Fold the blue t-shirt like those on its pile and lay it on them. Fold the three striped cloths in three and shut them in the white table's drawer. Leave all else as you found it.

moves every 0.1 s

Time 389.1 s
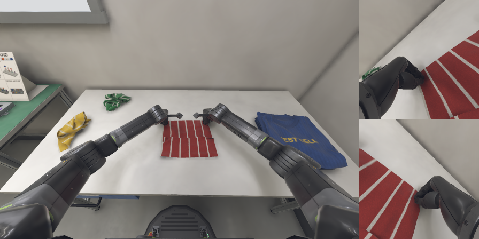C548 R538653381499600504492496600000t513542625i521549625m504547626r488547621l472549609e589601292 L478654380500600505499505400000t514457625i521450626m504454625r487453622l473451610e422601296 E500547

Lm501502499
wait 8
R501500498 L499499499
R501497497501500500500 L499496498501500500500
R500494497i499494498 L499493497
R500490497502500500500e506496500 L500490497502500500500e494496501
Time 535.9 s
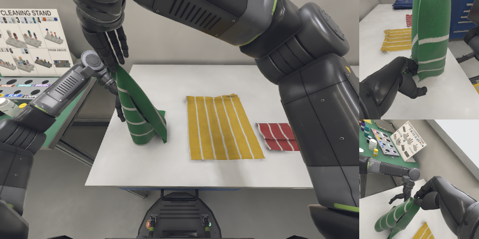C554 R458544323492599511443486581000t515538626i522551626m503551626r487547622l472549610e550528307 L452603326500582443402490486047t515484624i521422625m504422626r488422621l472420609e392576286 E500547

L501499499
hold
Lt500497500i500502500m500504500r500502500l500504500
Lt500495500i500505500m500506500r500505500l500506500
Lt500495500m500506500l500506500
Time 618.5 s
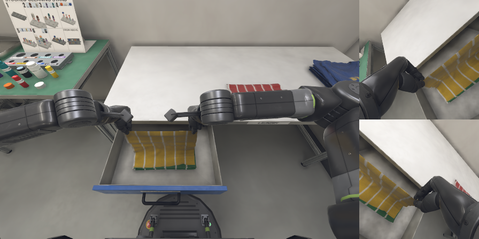C554 R512608318500599489486511598000t515535625i521548625m504549625r487547622l472549609e596557300 L449608317501599489487489401000t515466625i521453625m504452625r487453622l473451609e372561268 E500547

R501514513505501500500 L501515513505499500500
R501514513505501500500 L500515513505499500500
R500515513505501500500 L500514513505498501500
R500515512505502500500 L501514513505498501500
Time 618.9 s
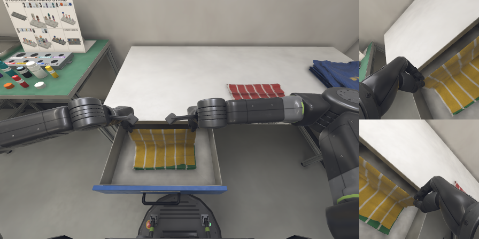C554 R512615324500600496487504599000t515535625i521548625m504549625r487547622l472549609e595562300 L449615324500600496489496401000t515466625i521453625m504452625r487453622l473451609e374564269 E500547

R501512510504502500500 L501511510504499500500
R501507507503501500500 L501507507
R501503503 L501503503501499500500
hold
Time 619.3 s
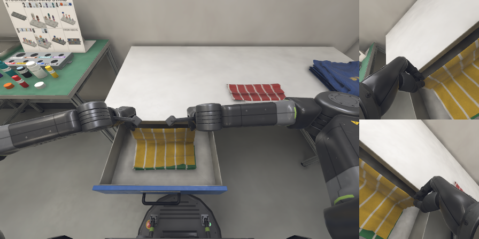C554 R512619328500600500489500599000t515535625i521548625m504549625r487547622l472549609e594564300 L449619328500600499490500400000t515466625i521453625m504452625r487453622l473451609e375567270 E500547

L500499499501500500500
L500499499
hold
hold
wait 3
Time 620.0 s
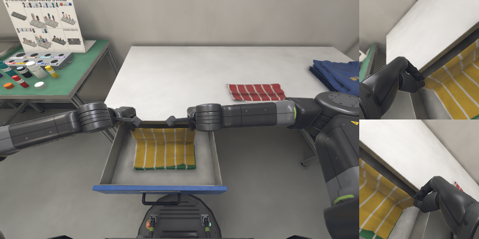C554 R512619328500600500489500599000t515535625i521548625m504549625r487547622l472549609e594564300 L449619328500600500490500400000t515466625i521453625m504452625r487453622l473451609e375567269 E500547

R500501498 L501501497
R500504495e501501500 L501504495
R501508492e500502500 L500507492
R501509491 L500509490
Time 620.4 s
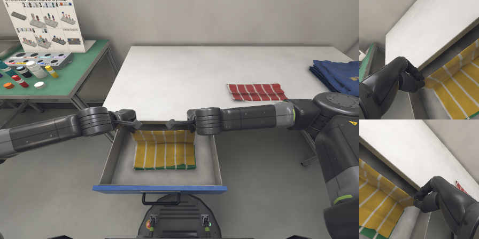C554 R512621326500600500489500599000t515535625i521548625m504549625r487547622l472549609e594565300 L449621326500600500490500401000t515466625i521453625m504452625r487453622l473451609e374568268 E500547

R501511488 L501511488
R500511486501500500500 L501511486501500500500
R501512485 L501512485
R501512485501500500500 L500512485501500500500e498502494
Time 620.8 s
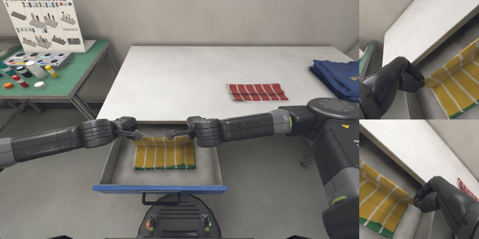C554 R512626321500600501489499599000t515535625i521548625m504549625r487547622l472549609e594569299 L449626320500600501490501400000t515466625i521453625m504452625r487453622l473451609e373570266 E500547

R501512485 L500512485
R501512485501500500500 L501511485501500500500
R501512484501500500500 L501512485
R501512484501500500500 L500512485501500500500
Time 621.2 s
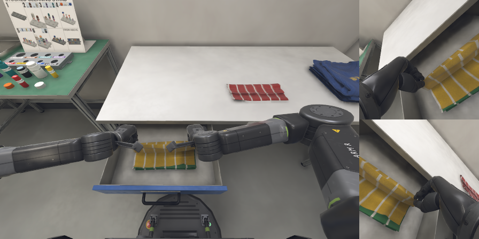C554 R512632314500600502489498599000t515535625i521548625m504549625r487547622l472549609e594573298 L449632314500600502490502401000t515466625i521453625m504452625r487453622l473451609e372572263 E500547

R501512485501500500500 L500511485501500500500
R501512485501500500500e497508499 L501511485
R500512486501500500500 L501511486501500500500
R500511487501500500500 L500511487
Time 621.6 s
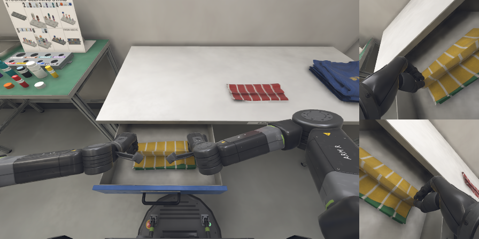C554 R512638308500600504489496599000t515535625i521548625m504549625r487547622l472549609e592578297 L449637308501600504490504401000t515466625i521453625m504452625r487453622l473451609e372574260 E500547

R501510487501500500500 L500511487501500500500
R501511487501500500500 L501511486
R501511487501500500500 L501511487501500501500
R501511487501500500500 L500511488502500501500
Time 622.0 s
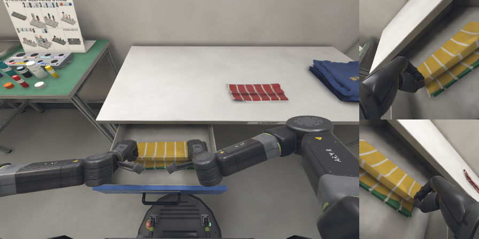C554 R513642303501600505489495599000t515535625i521548625m504549625r487547622l472549609e591583296 L449643303500600505490505401000t515466625i521453625m504452625r487453622l473451609e372577258 E500547

R501511487501500500500 L501511487
R501511488501500500500 L501510487
R501509490501500500500 L500508490501500500500
R501506493e498504499 L500506493
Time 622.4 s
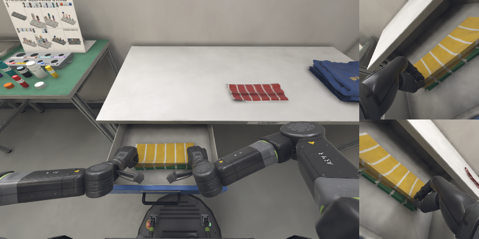C554 R513647299500600507489493599000t515535625i521548625m504549625r487547622l472549609e590587294 L449647298500600507490507401000t515466625i521453625m504452625r487453622l473451609e372580255 E500547

R501503496e499500500 L500503496
Re500499500
hold
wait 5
Rt501508497i499497498m500500499r500502500l500502501 L501499500499500500500t501490497i500503499m500500499r500498500l499498501
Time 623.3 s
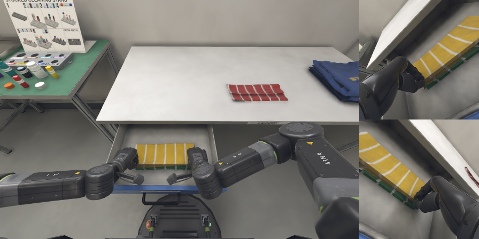C554 R513648298500600507489493599000t515535625i521548625m504549625r487547622l472549609e590588294 L449648298500600507490507401000t515466625i521453625m504452625r487453622l473451609e372580255 E500547

R501499499499500500500t500500499i500507501m499509500r499511501l498508501 L501499500498500500500t501499499i501492502m499490501r499489501l498490502
R501499498497500500500t500490500i500519501m499517500r499523502l498520501 L500499499497500500500t500509499i500482502m500480501r499479501l499479501
R500499498496500501500t500486501i500520501m500520501r499524501l500520500 L500499498496500500500t500513499i500479501m500484500r499478500l500480500
R500498498495500501500i500515499r501514499l501512499 L501498498495500500500t500512500i499482499m500487500r501486499l501490499
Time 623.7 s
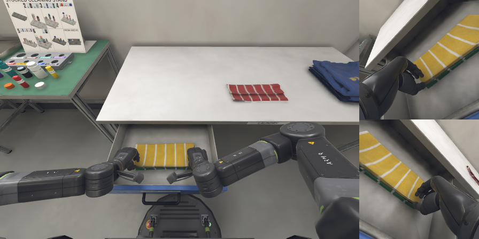C554 R513648298500600503489497599023t515527624i521564626m504565625r486568624l471567610e590587294 L449648297500600503490503401021t515473624i521438627m504435625r486434622l471432610e372579255 E500547

R500498498495500500500i500508499m500507500r501504498l501507499 L501498498495500500500t500506500i500490499m500493500l501494499
R501496498495500500500l501504499 L501497497495500500500
R501495498494500500500 L500495497495500500500
R501493498494500500500 L500493498494500500500
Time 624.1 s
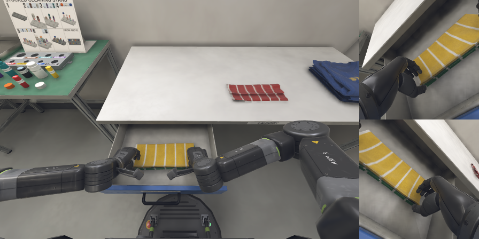C554 R513647296500600495489505599035t515522625i521572625m504572625r487572622l472574609e591586294 L449647296500600495490495401035t515479624i521428626m504428625r487428622l472426609e371578256 E500547

R500491499494500500500 L501491500494500500500e500492508
R500487501494500500500 L501486502494500500500
R501481504494500500500e503484506 L501481504494500500500
R501476508495500500500e504479506 L501476508495500500500
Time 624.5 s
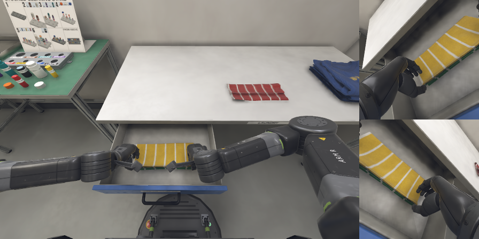C554 R513641296500599486489514598036t515522625i521572625m504572625r487572622l472575609e592581296 L449641296501599486490487401036t515479624i521428626m504428626r487428622l472426609e371574259 E500547

R502474512e505479505 L502473512
R503471517e506479505 L503470517
R503468520501500500500 L503468520
R503467522 L503467522501500501500
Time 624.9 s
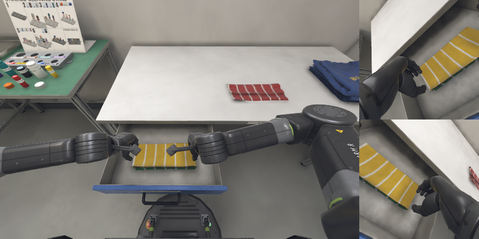C554 R513629303500599485489515598036t515522625i521572625m504572625r487572622l472575609e595572298 L450629303501599484490484402036t515479624i521428626m504428626r487428622l472426609e372569263 E500547

R504468522502500500500 L504467521502500500500
R504467522 L504467521502500500500
R504468522502500500500e506477501 L504468522502500500500
R509471527503500500500 L509471527503500500500
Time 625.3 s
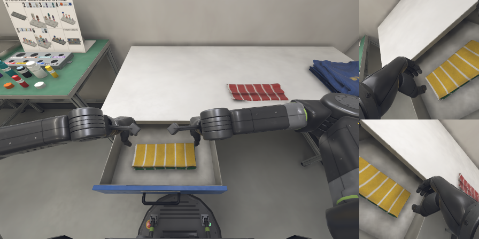C554 R515617312500599486489514598036t515522625i521572625m504572625r487572622l472575609e597563299 L451617312500599486490487401036t515479624i521428626m504428626r487428622l472426609e374565269 E500547

R514475531503500500500 L515475532503500500500
R520480535503500500500 L521480535503500500500
R523482539504500501500 L523482538504500500500e524495532
R525484540504500500500 L524484540504500501500
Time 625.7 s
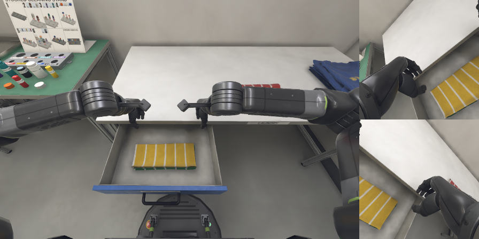C554 R521607326501600491489509599036t515522625i521572625m504572625r487572622l472575609e604558295 L458607326501600490490491401036t515479624i521428626m504428626r487428622l472426609e382563281 E500547

R525484540504500500500e514490490 L525483540504500500500
R526485539504500500500e511490491 L526484539504500500500
R528488539503500500500 L527487539504500500500
R530494537502500500500 L530494537503500500500
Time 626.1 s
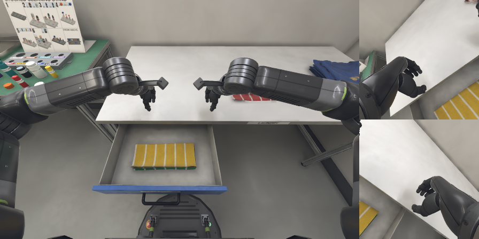C554 R533601346501600496489504599036t515522625i521572625m504572625r487572622l472575609e608554291 L470600346500600496490496401036t515479624i521428626m504428626r487428622l472426609e394561293 E500547

R533498537502500500500 L533499537
R534501536 L534502536502500500500
R535501535502500500500 L534502535
R534501534 L534501534e541497518
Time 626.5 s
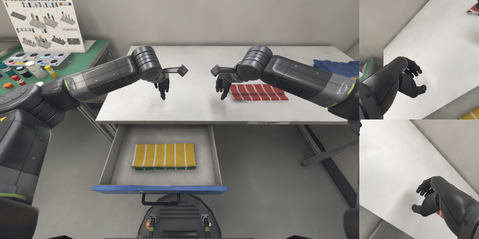C554 R548601362500600497489503599036t515522625i521572625m504572625r487572622l472575609e611555288 L484601362500600497490497401036t515479624i521428626m504428626r487428622l472426609e411561303 E500547

R534501534502500500500e500499500 L534501535502500499500e543496516
R534501536 L534501536
R533500535 L533502534502500500500
R526501528502500500500 L527501528502500500500
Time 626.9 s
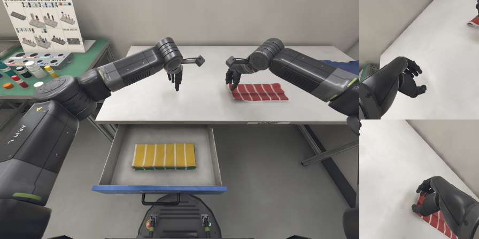C554 R562602377500600498488502599036t515522625i521572625m504572625r487572622l472575609e610555289 L499602377500600498490498401036t515479624i521428626m504428626r487428622l472426609e430560308 E500547

R519500519 L519501520
R508499509 L508499510
R501498502 L501499502
hold
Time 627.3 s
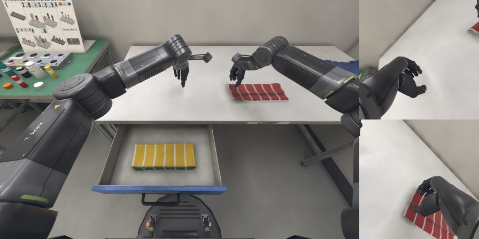C554 R567602383500600500488500599036t515522625i521572625m504572625r487572622l472575609e609556290 L504602383500600499490499401036t515479624i521428626m504428626r487428622l472426609e438559309 E500547

hold
L499500499501500500500
hold
R498498499
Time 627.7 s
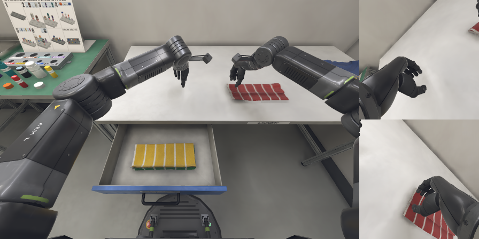C554 R567602383500600500488500599036t515522625i521572625m504572625r487572622l472575609e609556290 L504602383500600500490500401036t515479624i521428626m504428626r487428622l472426609e438560309 E500547

hold
R498498498
hold
hold
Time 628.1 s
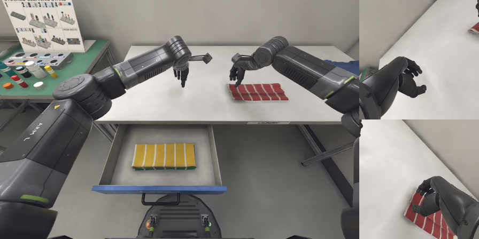C554 R567602383500600500488500599036t515522625i521572625m504572625r487572622l472575609e609556290 L504602383500600500490500401036t515479624i521428626m504428626r487428622l472426609e438560309 E500547

hold
L499498499 B500498500
B501491500
B503480500
B504469500
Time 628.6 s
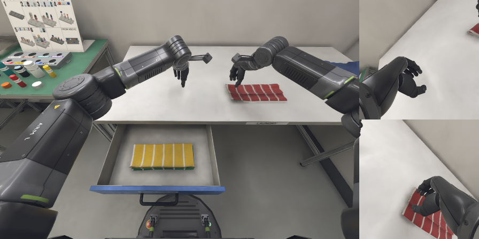C554 R568602383501600500489500599036t515522625i521572625m504572625r487572622l473575609e611556290 L505602383501600500490500401036t515479624i521428626m504428626r487428622l472426609e440560310 E500547

B505460500
B505453500
B506448499
B507443500
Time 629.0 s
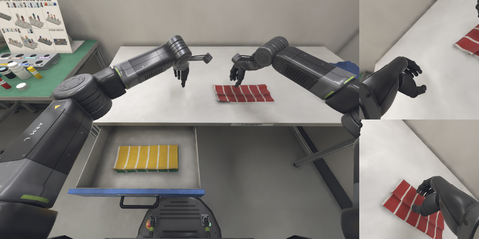C554 R567602383500600500489500599036t515522625i521572625m504572625r487572622l472575609e609556290 L504602383500600500490500401036t515479624i521428626m504428626r487428622l472426609e438560309 E500547

B508440500
B507439500
B507441499
B507445500
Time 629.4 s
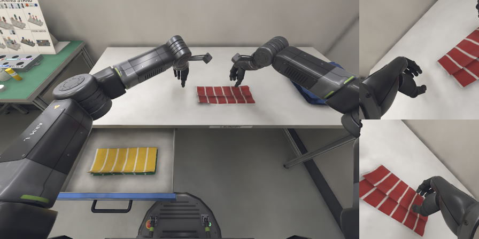C554 R567602383500600500489500599036t515522625i521572625m504572625r487572622l472575609e608556290 L504602383500600500490500401036t515479624i521428626m504428626r487428622l472426609e438559309 E500547

B506450500
B505458500
B504466500
B503475500
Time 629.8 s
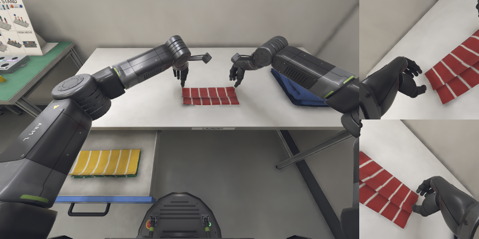C554 R566602383500600500489500599036t515522625i521572625m504572625r487572622l472575609e608556290 L503602383500600500490500401036t515479624i521428626m504428626r487428622l472426609e436560309 E500547

R497498499 B502484500
hold
hold
hold
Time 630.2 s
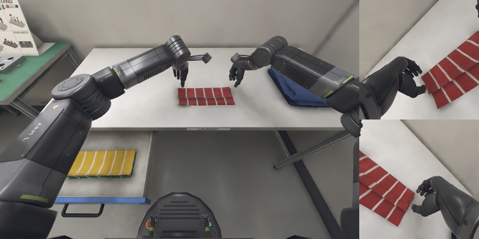C554 R566602383500600500488500599036t515522625i521572625m504572625r487572622l472575609e608556290 L503602383500600500490500401036t515479624i521428626m504428626r487428622l472426609e437560309 E500547

hold
hold
hold
hold
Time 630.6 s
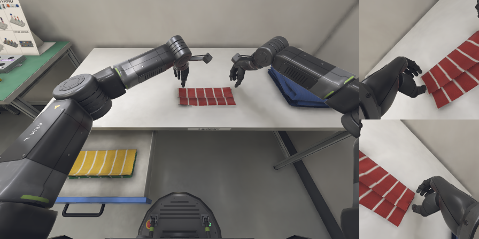C554 R567602383500600500489500599036t515522625i521572625m504572625r487572622l472575609e609556290 L504602383500600500490500401036t515479624i521428626m504428626r487428622l472426609e438559309 E500547

hold
R498502502 L498503502
R498507506499501500500 L498508506499499500500
R497513511 L497513510
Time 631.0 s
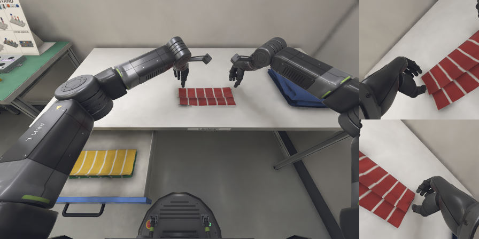C554 R567604384500600499489501599036t515522625i521572625m504572625r487572622l472575609e607556291 L504604384500600499490499400036t515479624i521428626m504428626r487428622l472426609e440560309 E500547

R496516514499502500500 L496516513499498500500
R495518515499502500500 L495518514499498500500
R495518514499502499500 L495518514499498500500
R496516512499501499500 L496517511499499500500
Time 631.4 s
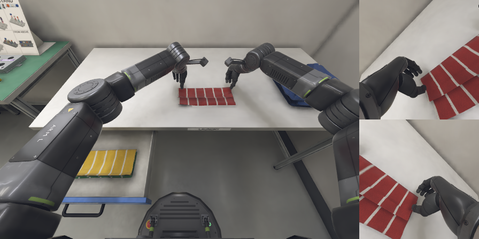C554 R565612391500600497492503600036t515522625i521572625m504572625r487572622l472575609e600560296 L502612390500600497493497400036t515479624i521428626m504428626r487428622l472426609e445563309 E500547

R497514509 L497515508
R499512504500501500500 L498512504
R499510500 L499511500
R499509499 L499510499
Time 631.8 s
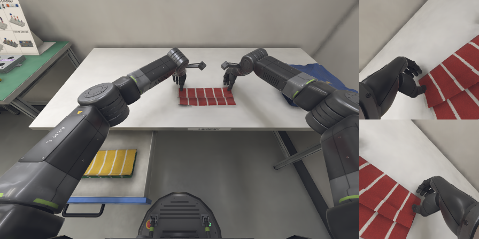C554 R565618393500600496493504600036t515522625i521572625m504572625r487572622l472575609e597563298 L502618393500600497493496400036t515479624i521428626m504428626r487428622l472426609e449566308 E500547

R499509499 L498509499500499500500
R499508499 L499507499
R499505499 L499505499
L499502498
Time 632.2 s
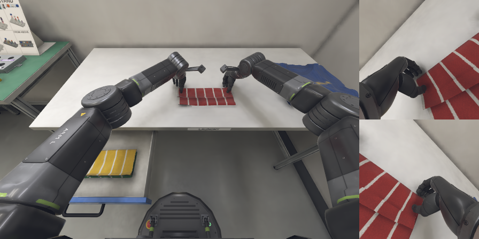C554 R565621394500600497493503600036t514521625i521572625m504572625r487572622l472575609e596564298 L502621393500600497494497400036t515479624i521428626m504428626r487428622l472426609e450567308 E500547

Rt501500499
hold
hold
R499502499t501503500i500498500m500497500r500497500l500497500 Lt501497501i500504500m500503500r500503500l500503500
Ri500496500m500495500r500495500l500495500 Lt501495501i500506500m500505500r500505500l500505500
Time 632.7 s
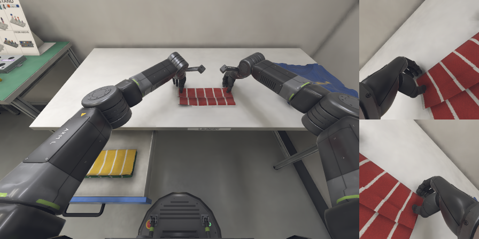C554 R565621394500600497493503600035t514521624i521572625m504571625r487572622l473574609e596565299 L502621393500600497494497400035t515478624i521429626m504429625r487428622l472427609e450567308 E500547

Rt501504500m500495500r500495500l500495500 Lt500494500i500506500m500505500r500505500l500505500
Rt501504500i500496500m500495500r500495500l500495500 Lt500493500i500506500m500506500r500505500l500505500
Ri500496500m500495500r500495500l500495500 Lt500492500i500506500m500506500r500505500l500505500
Rt501504500i500496500m500495500r500495500l500495500 L499503500i500506500m500506500r500505500l500506500
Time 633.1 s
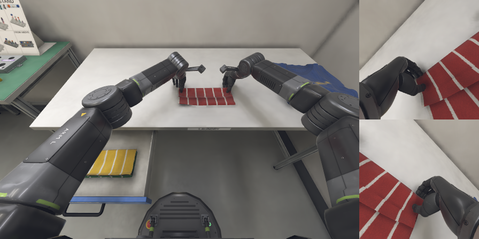C554 R565621394500600496493504600028t514523624i521567625m504565625r487565622l473567609e595565299 L502621393500600496494496400022t514474625i521437626m504437626r487435622l472433609e451567309 E500547

Rt501505500i500496500m500495500r500495500l500495500 Lt501492499i500506499m500506499r500505500l500506500
Ri500496500m500495500r500495500l500495500 Lt501496499i500507500m500506500r500505500l500506500
Rt501505500i500496500m500495500r500495500l500495500 Lm500505500r500505500l501506500
Rt501506500i500496500m500494500r500495500l500495500 Li500506500m500505500r500505500l501506500
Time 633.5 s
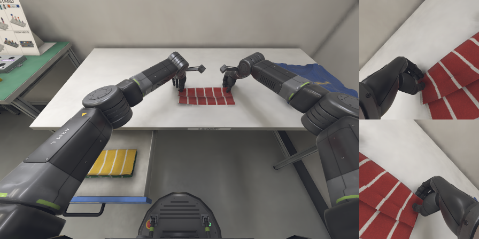C554 R565621394500600496493504600021t514525624i521562625m504559626r487559622l473561609e595565299 L502621394500600496494496400013t514470625i521443626m504442626r487441622l472440609e451567309 E500547

Rt501506500i500496500m500494500r500495500l500495500 Li500507499m500506499r500505500l500506500
Rt500507500i500496500m500494500r500495500l500495500 Li500507498m500506499r500505500l500506500
Rt500507500i500495500m500494500r500494500l500495500 Li500506498m500506499r500505500l500506500
Rt500508499i500495500m500494499r500494500l500495500 Lm500506500r500505500
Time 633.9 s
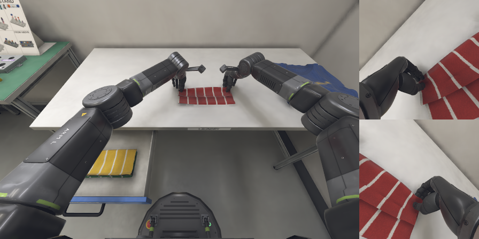C554 R565621394500600496493504600010t514529625i521557625m504551626r487552622l472554609e595564299 L502621394500600497494497400006t514471625i522451625m504448626r487448622l472449610e451567309 E500547

Rt501503499i500495500r500495500l500495500 Lt501495499i499500500m500501499r500505500
Ri500495500 Lt501490498i499502499m500501498
Ri500494500 Lt502487497i499504499m500502498
Ri500494499
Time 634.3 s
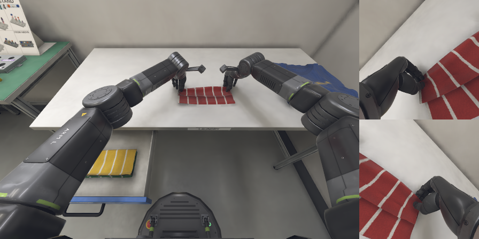C554 R565621394500600496493504600005t515530624i521552626m503548626r487547622l472549609e595564299 L502621393500600496494496400002t514468624i521451625m504450625r487453622l472451610e451567309 E500547

Rt501507499i500497499m501498499
Rt501512498i499496499m501496499 Li500504498
Rt501512497 Lt502489497
Rt501512497i499495498
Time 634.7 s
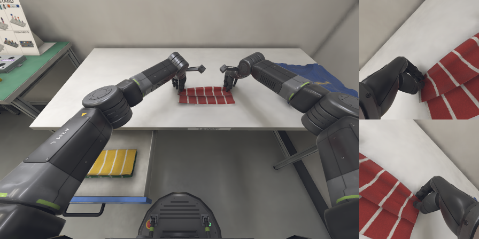C554 R565621394500600497493503600003t515531625i521550625m504548626r487547622l472549609e596564299 L502621393500600497494497400001t514467624i521452625m504450625r487453622l472451610e451567309 E500547

Rt501512497
Rm500496498
Rt501513497i500496499
hold
hold
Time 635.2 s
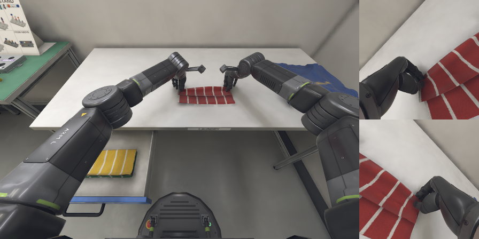C554 R565621394500600497493503600002t514532625i521550625m503548626r487547622l472549609e596564299 L502621394500600497494497400001t515466624i521451625m504450625r487453622l472451610e451567309 E500547

Lt501491498
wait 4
R501499498 L499498498
R501494497 L499494497
R500486496 L498487496
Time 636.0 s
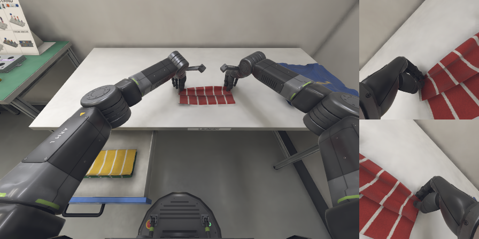C554 R565620393500600496493504600002t515533625i521550625m503549626r487547622l472549609e596564298 L502620392500600496494496400000t515465624i521451625m503450625r487453622l472451610e450567308 E500547

R499479494e506489498 L498480494
R499477493e506488498 L498476493
R500478492e505490498 L499477493
R499477490e507491496 L499477491
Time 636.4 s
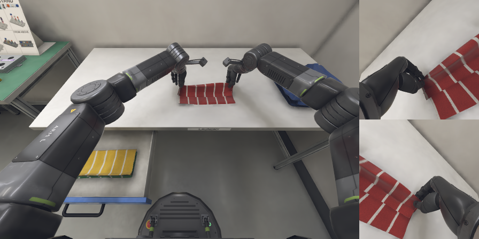C554 R565611391500600497493503600002t515533625i521550625m503549626r487547622l472549609e600560296 L502611390500600497494497400000t515465624i521451625m503450625r487453622l472451610e446564309 E500547

R499475487500499500500e511490494 L499476486500501499500e486488502
R498475482e513490492 L498475482
R498473480500499500500 L497474480
R498473480 L498473479499501500500
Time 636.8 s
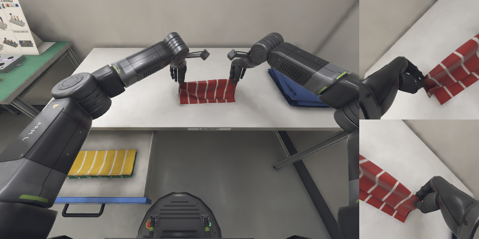C554 R565600383501600497492503600002t515533625i521550625m503549626r487547622l472549609e606555292 L501600383500600497493497400000t515465624i521451625m503450625r487453622l472451610e438559309 E500547

R498474479 L498474479
R494478476499499500500 L495477476500501500500
R491482472 L491482473
R488484469 L487486470
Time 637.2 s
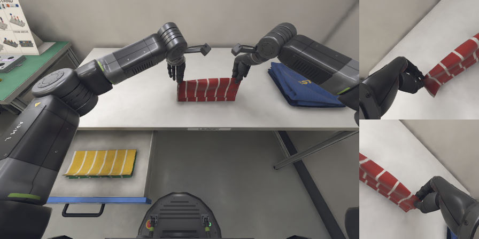C554 R562592373501600497491503600002t515533625i521550625m503549626r487547622l472549609e611552288 L499591373500600497492497400000t515465624i521451625m503450625r487453622l472451610e430556309 E500547

R486486467500499500500 L486487467499501500500
R485487467e510493489 L485487466e475495494
R486488468e508492491 L486488467499501500500e477494494
R485489468499499500500e507494492 L485489468e478496494
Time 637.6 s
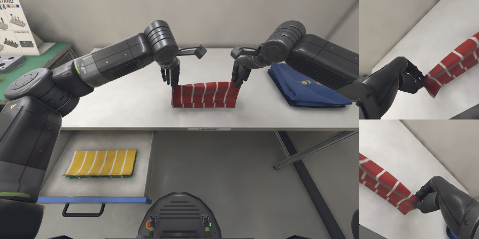C554 R557587361501600497490503599002t515533625i521550625m503549626r487547622l472549609e616549283 L494587361500600497491497400000t515465624i521451625m503450625r487453622l472451610e419554306 E500547

R484491467 L484491468499501500500e478498493
R482493468498499501500 L482494468498501500500
R480496469 L480498468498501500500
R479499469498499500500 L479500468497501500500
